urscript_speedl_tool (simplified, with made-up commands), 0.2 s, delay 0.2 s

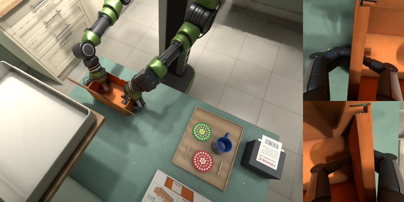R -326 732 398, -30 94 -15, -83 -18 53, 3, tips 0 -9 127, 12 11 129, -12 11 129. L -131 728 293, -12 96 -26, -87 2 49, 5, tips 0 11 128, 12 -11 128, -12 -10 128. Base. Camera 753, -5 91 40, 100 5 0

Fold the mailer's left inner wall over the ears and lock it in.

right: speedl(in_tool([-0.001, 0.000, -0.002, 0.00, 0.00, 0.00]), a=5)
right: rq_move(255)
right: set_thumb([0.000, 0.000, 0.000])
right: set_index([0.000, 0.000, 0.000])
right: set_middle([0.000, 0.000, 0.000])
left: speedl(in_tool([-0.004, -0.003, 0.006, 0.00, 0.00, 0.00]), a=5)
left: rq_move(252)
left: set_thumb([0.000, -0.004, -0.007])
left: set_index([0.000, -0.008, 0.007])
left: set_middle([0.000, -0.008, 0.007])
set_base([0.000, 0.000, 0.00])
